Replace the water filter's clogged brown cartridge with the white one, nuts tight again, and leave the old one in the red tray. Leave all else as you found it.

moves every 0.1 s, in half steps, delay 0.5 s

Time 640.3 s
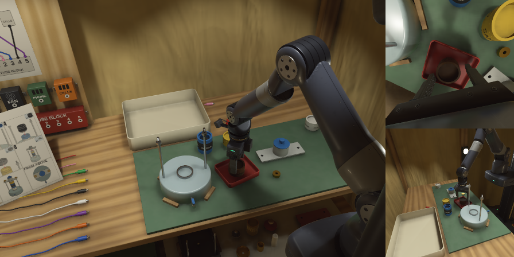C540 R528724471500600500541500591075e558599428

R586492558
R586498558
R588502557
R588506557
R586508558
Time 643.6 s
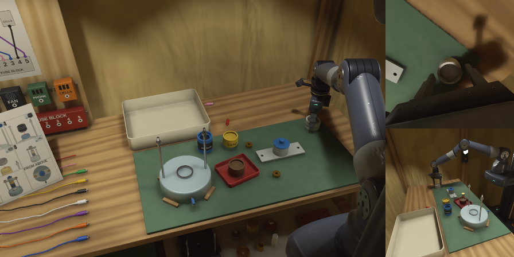C540 R609727531500600500541500591075e605630456

hold
R500498500500500500474
hold
R501498497
hold
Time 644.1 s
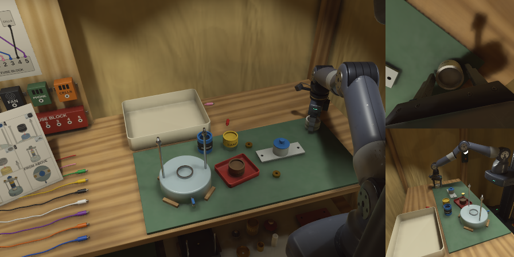C540 R609732531500600500541500591075e606632456

hold
hold
hold
hold
R492482496
R479466492
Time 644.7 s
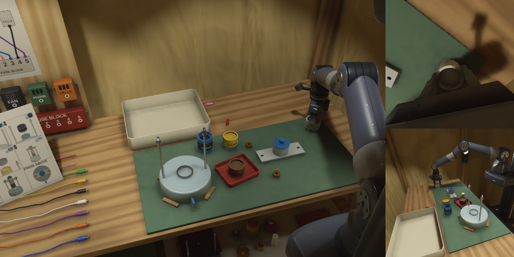C540 R609732531500600500541500591058e606632456

R448460481
R419462472
R405466468
R402470465
R400472465
R402474465
R400474465
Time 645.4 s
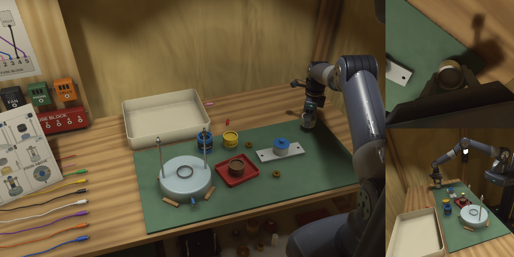C540 R601725528500600500541500591058e602626455

R400474465
R402476465
R400474465
R400476465
R400476465
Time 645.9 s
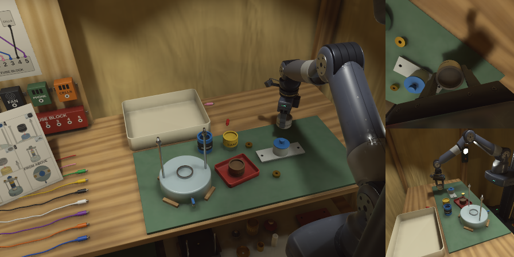C540 R574718519500600500541500591058e588614449

R401476463
R403476462
R403478462
R403478460
R406478457
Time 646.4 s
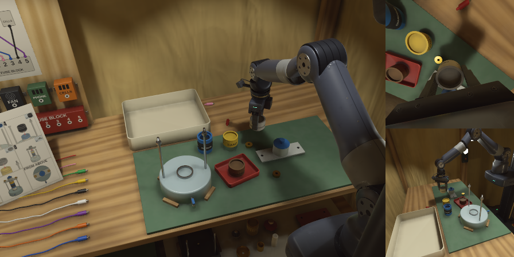C540 R546712510500600500541500591058e574608443

R407478453
R408478452
R409480448
R413480440
R421482433
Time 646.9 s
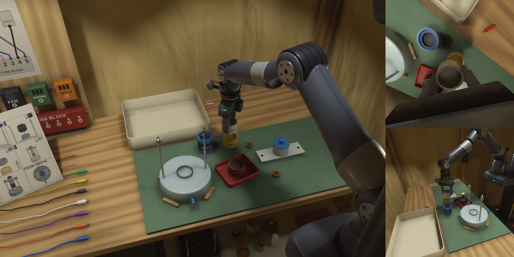C540 R522706500500600500541500591058e560607436

R435486423
R447494410
R460506404
R471520406
R483534434
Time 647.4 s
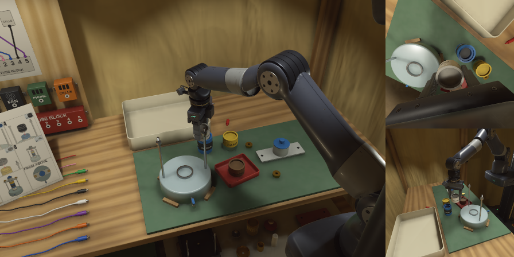C540 R494701484500600500541500591058e548608428

R492542463
R499528484
hold
hold
hold
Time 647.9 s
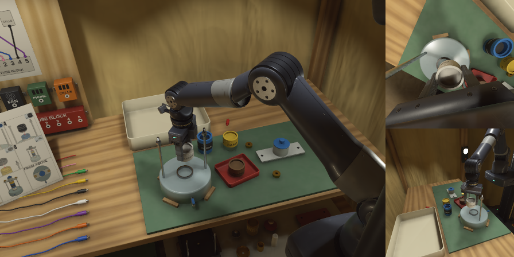C540 R481703460500600500541499591058e541602416

hold
hold
hold
R504498501
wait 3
R501514497
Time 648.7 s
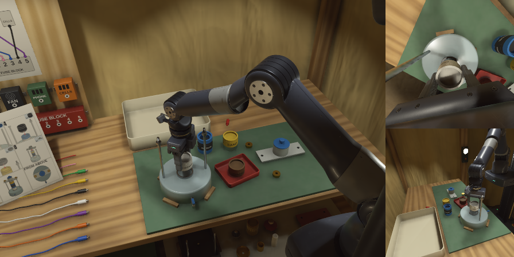C540 R480708457500600500541500591058e538604415

R501532497
R502530499
R502520499
R502514499
R502514499
hold
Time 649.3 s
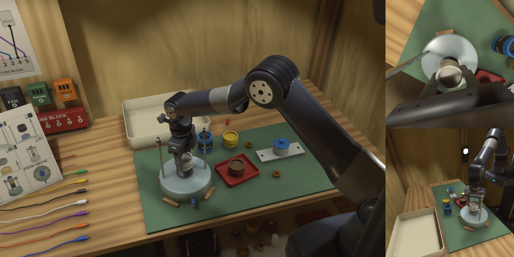C540 R481710458500600500541500591058e538604415

hold
R504500499500500500518
hold
R502500499
hold
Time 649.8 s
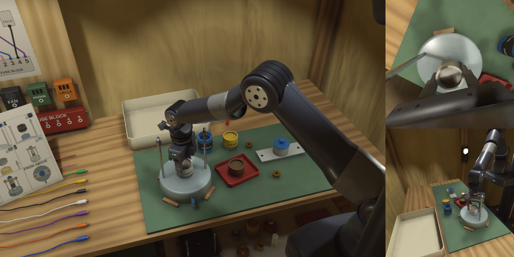C540 R481716458500600500541500591058e536608417

hold
hold
R502478499
R503454501
R507434515
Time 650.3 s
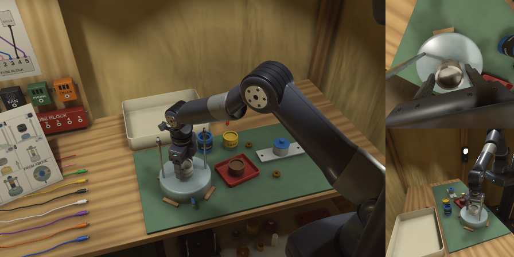C540 R481717458500600500541500591076e536608417

R513428532
R521444556
R529470577
R534498586
R536514585
R540526582
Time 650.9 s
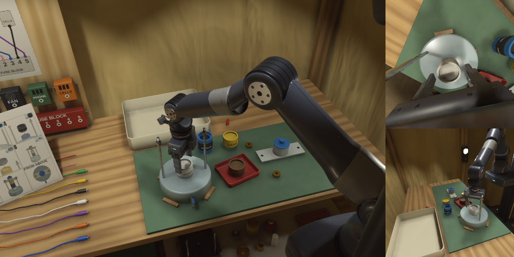C540 R481708459500600500541500591076e539604416

R540530582
R540532575
R537530568
R530524551
R519514534
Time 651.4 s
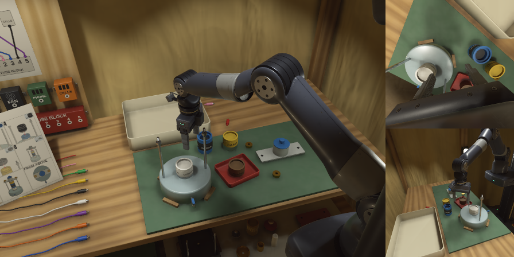C540 R488702479500600500541500591076e544609425

R511506515
hold
hold
hold
R501518497
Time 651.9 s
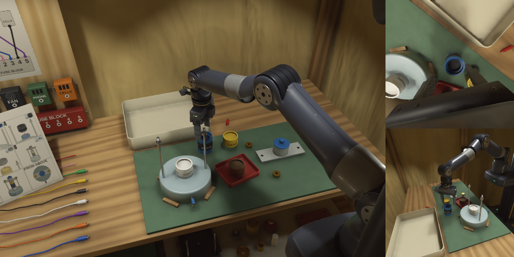C540 R498711499500600499541500591076e547622437

R502538499
R502542499
R502530499
R501516497
hold
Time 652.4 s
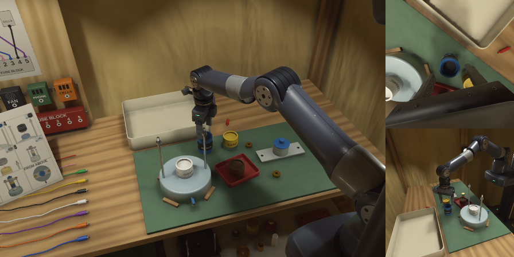C540 R499712501500600500541500591076e548624438

hold
hold
R502496499500500500474
hold
hold
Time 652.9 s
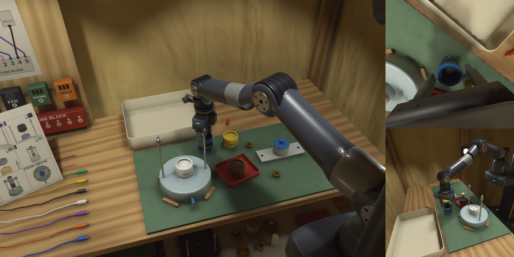C540 R499721501500600500541500591076e547629439

hold
hold
hold
R504498499501500502491
hold
hold
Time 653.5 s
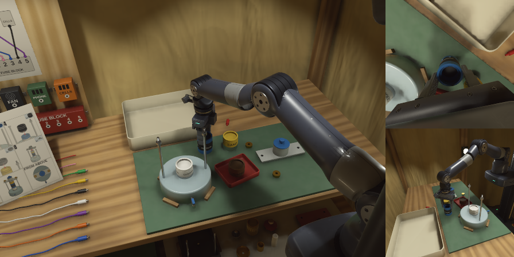C540 R499721501500600500541500591057e547629439

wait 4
R501478497
R500454494
R492432475
R483424455
R473430431
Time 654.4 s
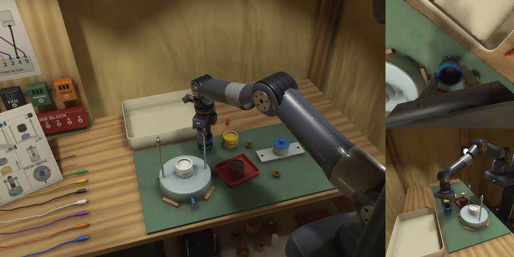C540 R499721501500600500541500591057e547629439

R465448413
R462468403
R461480401
R461486399
R462492403
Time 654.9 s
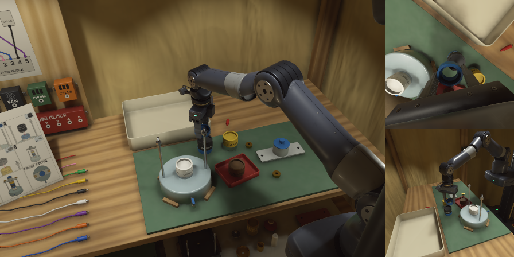C540 R496706494499600500541500591057e547618434

R470502421
R480510446
R493508471
R499502490
hold
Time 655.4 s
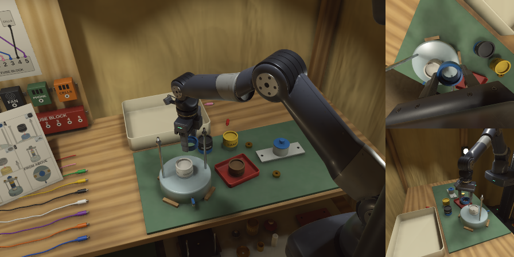C540 R485699468500600501541500591057e543603420

hold
R502516499
R502532499
R502532499
R502520499
R504516499
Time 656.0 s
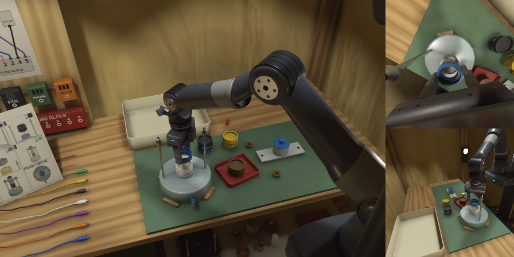C540 R481701458500600500541500591057e541600413

R503514497
hold
hold
R502500499
hold
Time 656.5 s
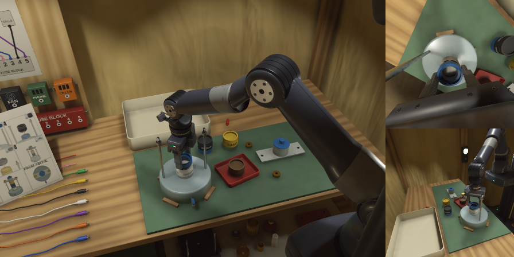C540 R481708458500600500541500591057e539603415

R502500499500500500519
hold
hold
hold
hold
hold
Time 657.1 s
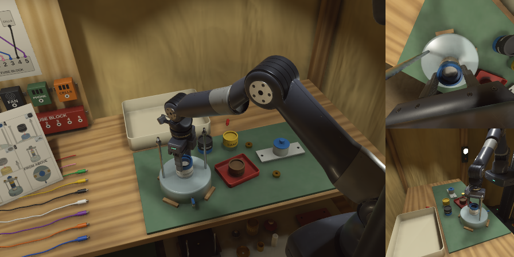C540 R481709457500600500541500591057e538604415

R503476503
R506454511
R516448541
R526460572
R534482592
R538506595
